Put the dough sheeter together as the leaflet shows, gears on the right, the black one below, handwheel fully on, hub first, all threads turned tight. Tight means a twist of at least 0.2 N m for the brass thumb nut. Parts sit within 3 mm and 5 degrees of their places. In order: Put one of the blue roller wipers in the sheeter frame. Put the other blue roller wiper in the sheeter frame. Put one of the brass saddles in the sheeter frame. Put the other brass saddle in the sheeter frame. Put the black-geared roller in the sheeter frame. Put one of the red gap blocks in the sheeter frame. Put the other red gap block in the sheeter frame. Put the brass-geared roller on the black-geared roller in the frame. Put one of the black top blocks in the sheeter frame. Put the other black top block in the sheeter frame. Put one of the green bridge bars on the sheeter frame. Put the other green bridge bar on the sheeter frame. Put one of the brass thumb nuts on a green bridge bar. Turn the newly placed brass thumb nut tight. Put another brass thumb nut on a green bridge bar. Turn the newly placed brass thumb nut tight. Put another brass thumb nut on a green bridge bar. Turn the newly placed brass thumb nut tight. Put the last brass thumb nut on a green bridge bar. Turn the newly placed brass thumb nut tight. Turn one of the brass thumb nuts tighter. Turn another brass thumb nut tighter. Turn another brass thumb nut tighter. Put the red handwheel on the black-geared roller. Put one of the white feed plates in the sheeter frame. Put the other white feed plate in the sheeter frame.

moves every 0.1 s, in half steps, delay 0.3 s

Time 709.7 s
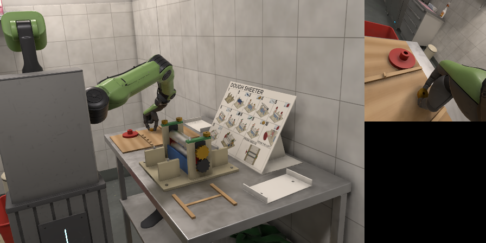C516 R453625660500600500413500549010t515528624i515562625m506543571r490540563e474540589

hold
Rm500500497r500501497
R499496496
R499490496m500500497r500501498e500492500
R499480496e500480500
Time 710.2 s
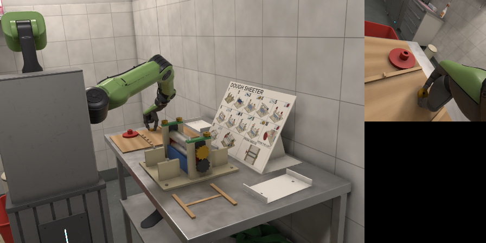C516 R453625660500600500413500549010t515528624i515562625m506544568r490540559e474540589

R499468496m500501498r500501498e500470500
R499460496e500462500
R499450496e500458500
R499444496e498454500
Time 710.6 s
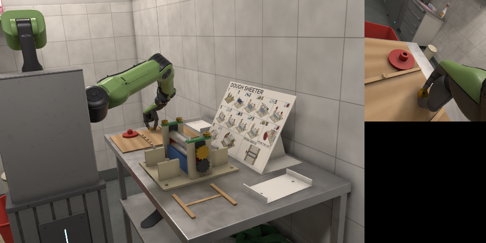C516 R453622661500600500413500549010t515528624i515562625m506544564r490542557e474536589

R499446494e500454500
R501450494e500456500
R501454494e500456500
R499456494e500456500
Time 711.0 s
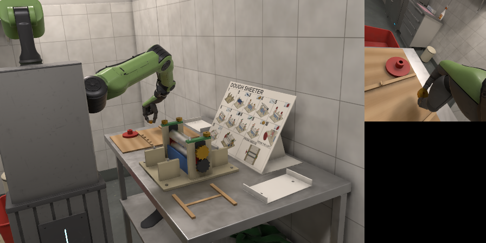C516 R453613661499600499413500549010t515528624i515562625m506545563r490542556e474529589

R499452494e500456500
R499450494e500456500
R499452494e500456500
R499454494e500456500
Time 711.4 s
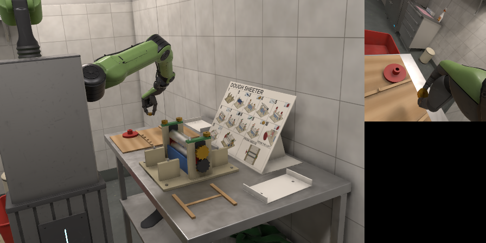C516 R453602661499600499413500548010t515528624i515562625m506545563r490542556e474516589

R501452494e500456500
R501452494e500456500
R499452494t500513496m500501499r500501500e500456500
R499454494e500456500
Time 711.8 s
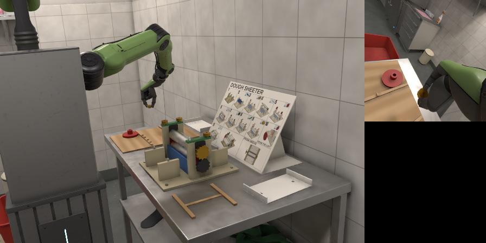C516 R453593661499600499413500549010t515528624i515562625m506545563r490542556e474509589

R499452494e500456500
R499452494e500456500
R499452494e500456500
R501456494e500458500
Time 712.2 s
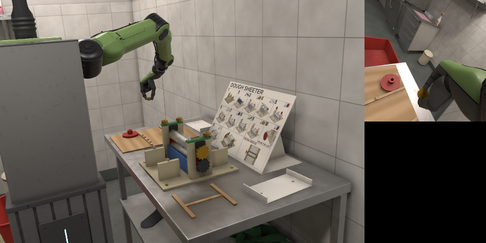C516 R453582661499600499413500549011t515529624i515563625m506545563r490543556e474496589

R501466494e500460500
R499476494e500472500
R499486494e500486500
hold
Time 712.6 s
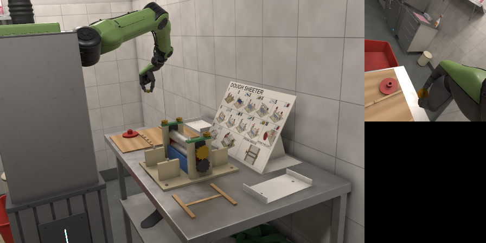C516 R453573661499600500413500549011t515529624i515563625m506546562r490543556e474489589

hold
hold
hold
hold
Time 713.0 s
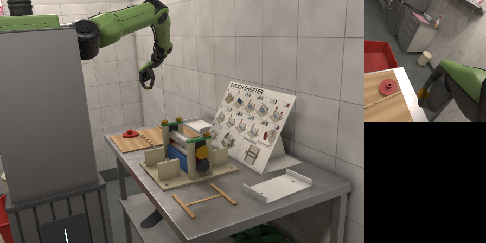C516 R453571660500600500413500549011t515529624i515563625m506546562r490543556e474485589

B500500495
B500500487
B500500478
R503498495 B500500470
B500500462
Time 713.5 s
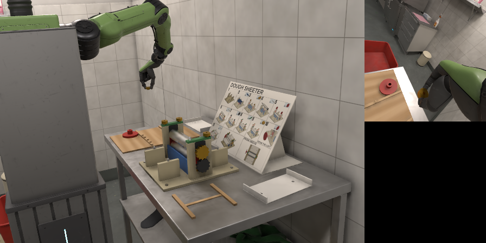C516 R454571660500600500413500550011t515529624i515563625m506546562r490543556e475485589

B500500455
B500500448
R503498495 B500500442
B500500436
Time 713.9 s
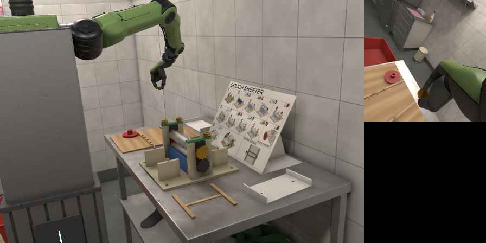C516 R474571651500600500420500559011t515529624i515563625m506546562r490543556e486485578

B500500431
B500500427
B500500424
B500500422
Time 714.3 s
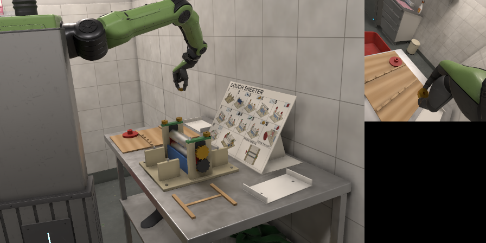C516 R499571635500600500430500572011t515529624i515563625m506546562r490543556e497485564

R499498494 B500500419
B500500418
B500500418
R499496496 B500500420
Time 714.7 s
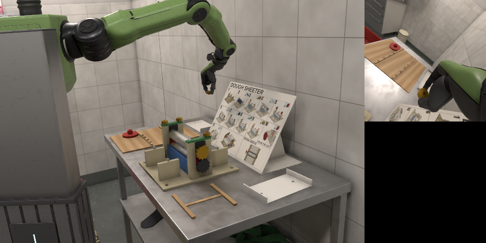C516 R533571602500600500452500588011t515529624i515563625m506546562r490543556e513485530

B500500421
B500500423
B500500427
B500500431
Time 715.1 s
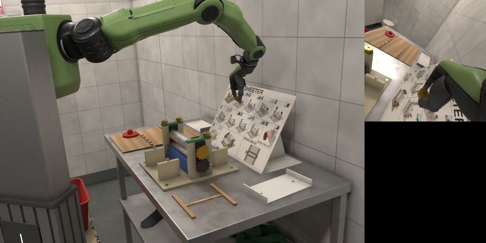C516 R554571568500600500472500596011t515529624i515563625m506546562r490543556e518485506

B500500436
R496498499 B499500442
B499500448
R496498499 B500500456
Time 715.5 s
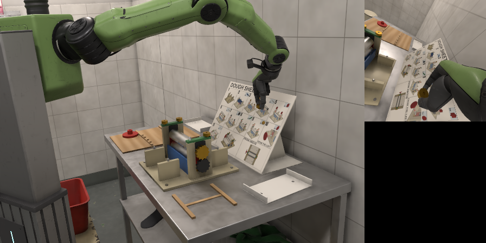C516 R566570531500600500493500600011t515529624i515563625m506546562r490543556e518485477

R496498501 B501500464
B501500472
B500500479
R496498501 B500500487
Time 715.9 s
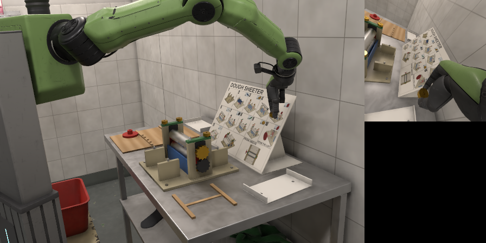C516 R570570503500600500509500600011t515529624i515563625m506545562r490543556e514485456

R496498501
hold
hold
hold
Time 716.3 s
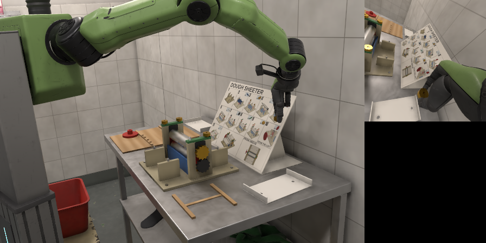C516 R570570494500600500514500599011t515529624i515563625m506546562r490543556e511485448

hold
hold
R498492498
R498480498e500482500
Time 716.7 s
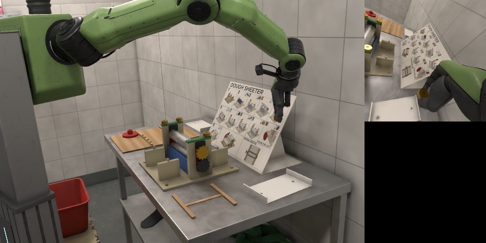C516 R570570494500600500514500599011t515529624i515563625m506546562r490543556e511485449

R498466498e500466500
R495464497e500462500
R493476497e500474500
hold
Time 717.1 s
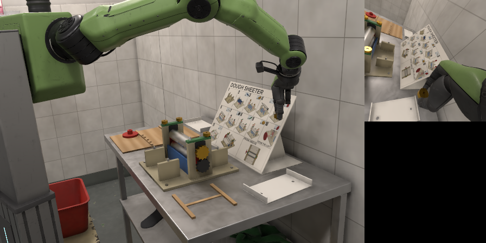C516 R570566495500600500514500599011t515529624i515563625m506546562r490543556e511481449

hold
hold
hold
R498496498
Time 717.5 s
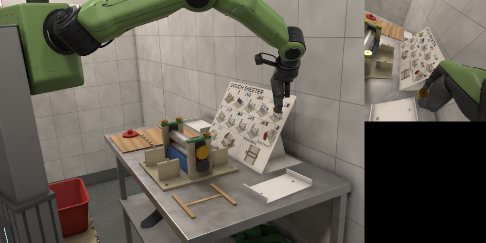C516 R570563494500600500514500599011t515529624i515563625m506546562r490543556e511478449

R490500502500496500500
R470510514500488500500
R449520527500478502500
R430526537500470502500
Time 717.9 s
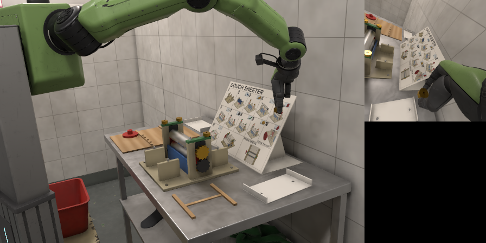C516 R570564494500600500514500599011t515529624i515563625m506546562r490543556e511478449

R417530540500466500500
R410530540500464502500
R407526536500462502500
R405524533500462502500
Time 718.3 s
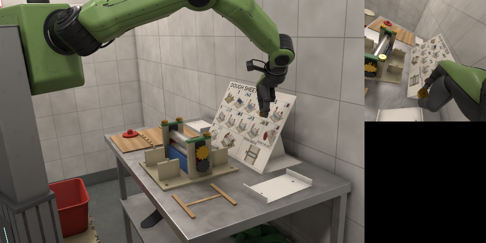C516 R556570503499600500492500600011t515529624i515563625m506545562r490543556e512477450

R402522531500464502500
R401518527502464502500
R401514523502464500500
R399512517502462500500
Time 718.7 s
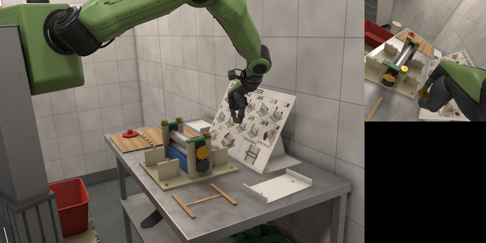C516 R538575510498600499468500595011t515529624i515563625m506546562r490543556e512475454

R402512511502464500500
R413516502500470500500
R427516495500478500500
R447512493500484500500
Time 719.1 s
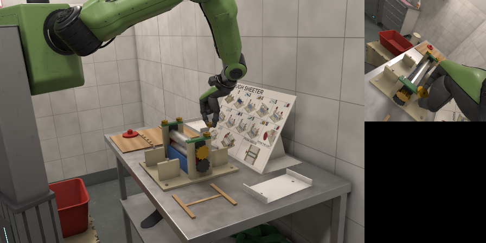C516 R516579515499600499443500582011t515529624i515563625m506545562r490543556e513473459

R466508493500488500500
R482504494
hold
hold
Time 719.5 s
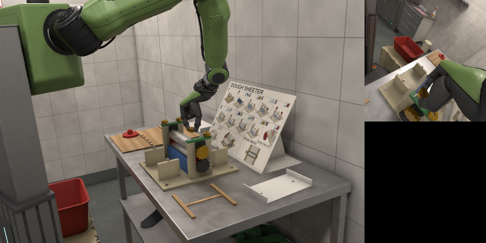C516 R503582515499600499430500572011t515529624i515563625m506545562r490543556e513472464

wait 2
R499498496502502500500
R501498496504502501500
Rt501514496i502488496
R500500498500500500500
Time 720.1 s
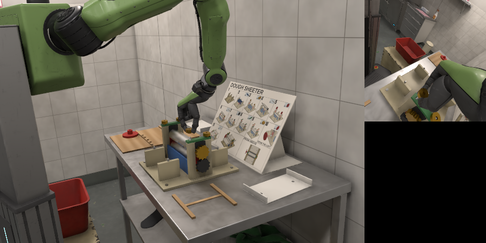C516 R501582515499600499429500571011t515529624i515563625m506546562r490543556e513472465

hold
hold
hold
hold
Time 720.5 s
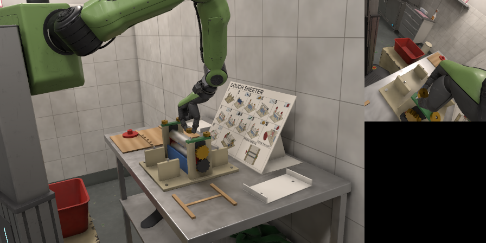C516 R502582514499600501430499571011t515529623i515563625m506546562r490543556e513472463

R499502496
R498514498e500514500
R498522498e500524500
R500520498e500520500
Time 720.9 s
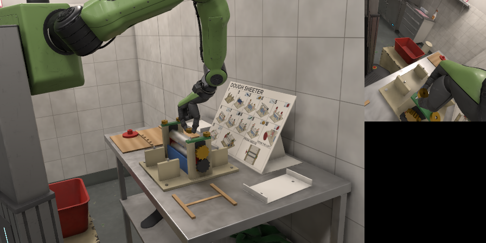C516 R502582515499600500430499571011t515529623i515563625m506545562r490543556e513473463

R500508498
hold
hold
hold
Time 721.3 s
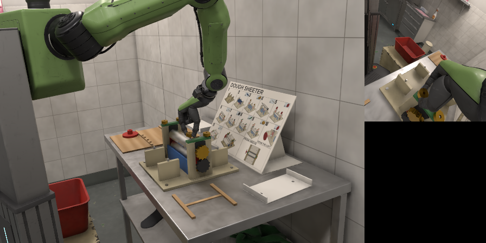C516 R502586515498600500430499571011t515529623i515563625m506546562r490543556e513476463

hold
R500504498
R498508498
R498506498
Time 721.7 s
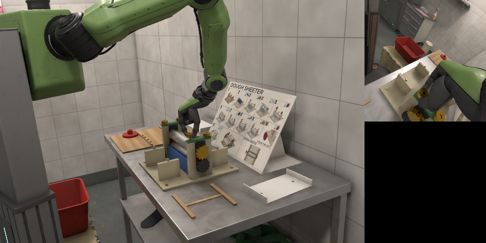C516 R502586515499600500430499571010t515529623i515563625m506545562r490543556e513476463

hold
hold
R501500496t500509498i501491498
R505500493500500502500t500502500i500498500
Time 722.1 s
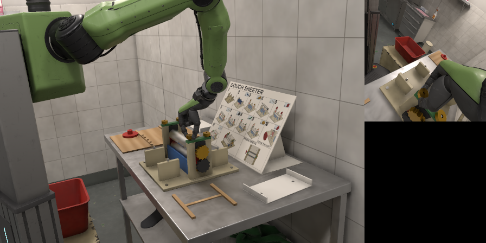C516 R502588515499600500430499571010t515529623i515563625m506545562r490543556e513478463

R506500491t500498500i500501500
R506502491500500502500t500496500i500501499
R506504491501500504500t500495500i501501499
R509504492t500494500i501503499m500500501r500499501
R509502492500498502500t500486501i501511500m500499505r500498505
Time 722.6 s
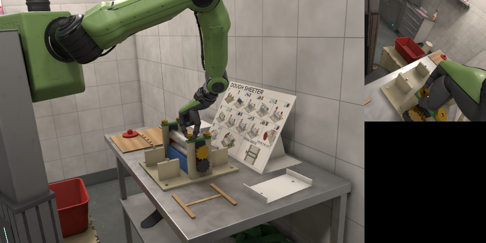C516 R502588514498600501430498571012t514530623i515567626m506545562r490543556e514478463

R506500491500498502500t501479501i501521499m500499506r500497506
R504500491t501483501i501521499m500500506r500498506
R505500493500500502500i500509500m500500506r500499505
R505500493i499499500m500499505r500500504
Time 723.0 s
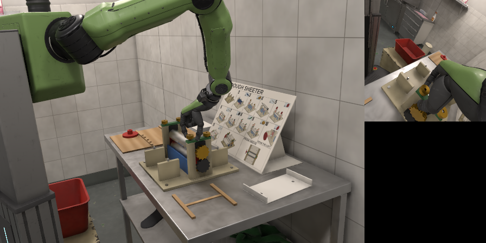C516 R504588513495600501429496571024t514521624i515576625m506545564r490542557e514479462

R502500491500500502500m500499504
hold
R499500496i500499500r500500501
hold
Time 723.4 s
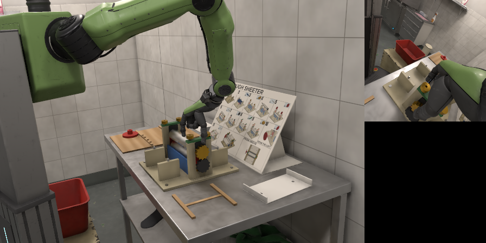C516 R505588511493600501429494571048t515504625i515591625m506544573r490540565e514480461

hold
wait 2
R505500493502498502500
R510500490
R516498497502502500500
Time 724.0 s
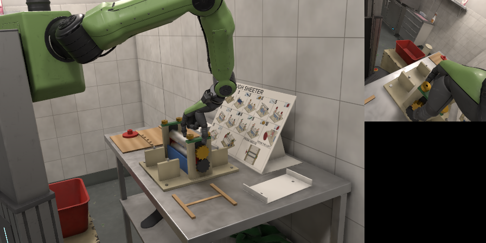C516 R505589511493600501429494571048t515504625i515590625m506544574r490540566e514480461

R523498501501504496500
R526498497i500497501
R526500486500502500500i500495501
R519504475501500506500i500493501
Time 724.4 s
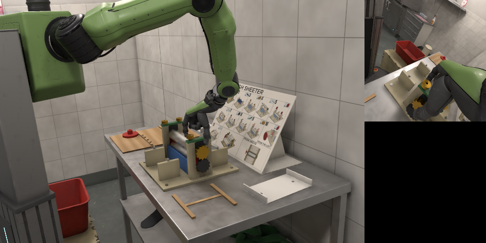C516 R507589510493600502429493570049t515504625i515592625m506544574r490540566e514481460

R509504467504498509500i500491501
R493504467505496513500i502490501
R479504470502494512500i504492501
R466504483500494510500
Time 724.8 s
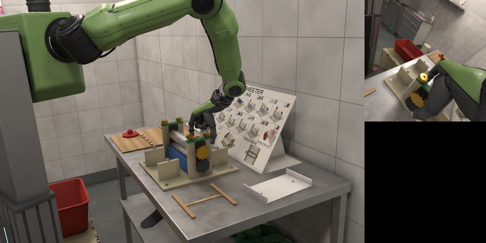C516 R512589509492600503430493571050t515504625i513595625m506544574r490540566e514483459

R465500497499496504500
R472498514498498498500i501505500
R478498523497498495500i500509500
R492496528496502489500i499512500
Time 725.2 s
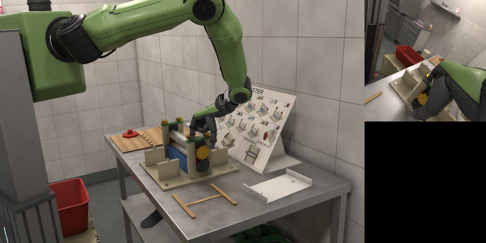C516 R509590504484599505430485569043t515504625i516581626m506544574r490540566e514486456

R502494530497504484500i498512499
R517494523499506486500i498509499
R525496511500506490500i497503499
R528498496i498499500
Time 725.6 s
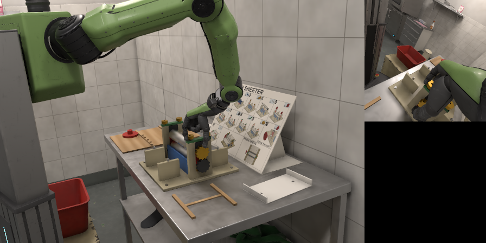C516 R506589508489599502429490569047t515504625i519589626m506544574r490540566e514482460

R523500483502500502500i498496500
R515502474504500507500i499495500
R506504470502498510500i501493501
R493504469502496512500i503492501
